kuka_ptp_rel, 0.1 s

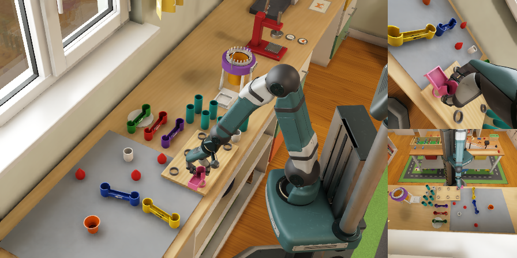R joints 35 15 141 -1 -12, 362 -201 103, -24 2 -97, 88 -42 -23, 30, tips 15 20 124, 22 67 125, 3 63 125. Torso joints 582. Base. Camera 586 1062 1573, -11 -71 -70, -99 10 5

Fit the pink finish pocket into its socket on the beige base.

PTP_REL {A1 0.12, A2 0.07, A3 0.04, A4 -0.02, A5 -0.36}
GRIP(15.5)
